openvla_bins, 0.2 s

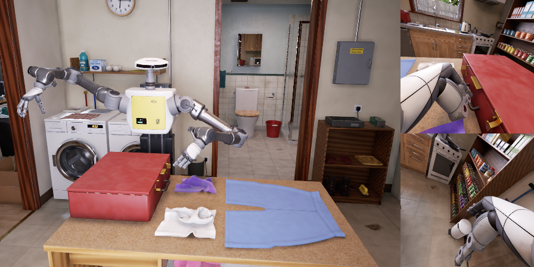R -946 -113 1785, -1 96 27, -57 21 -79, 104, tips 9 -10 133, 25 112 135, 7 113 135, -11 113 131. L -126 159 1595, -71 66 24, 8 -26 96, 0, tips 22 -48 87, 19 -52 135, 6 -47 80, -11 -43 72. Base. Camera 729, 1 -96 -27

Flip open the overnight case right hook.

128 128 128 128 128 128 255 128 128 128 128 128 128 128 128 128 128 128 128 124 128 143 128 128 128 0 128 128 128 128 128 128 128 128 128 128 128 128 128 128 128
